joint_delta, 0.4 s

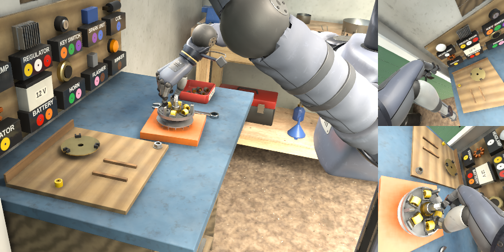R joints 86 57 -82 113 76 -58 2, 542 -181 81, 16 -13 -98, 61 79 0, 2, tips 15 34 124, 16 58 125, 6 45 63, -10 43 56, -22 42 51. L joints 125 20 -75 65 -100 104 -132, 579 119 443, 0 0 -100, -100 -9 0, 96, tips 15 12 123, 21 -106 124, 4 -106 125, -13 -107 122, -28 -104 102. Torso joints 604. Base. Camera 331 877 570, 12 -88 -46, -98 -17 6

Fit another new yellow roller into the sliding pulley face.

R501500498518450480588498t501512496i502489496m500500501r500499500l501500500 B500500500
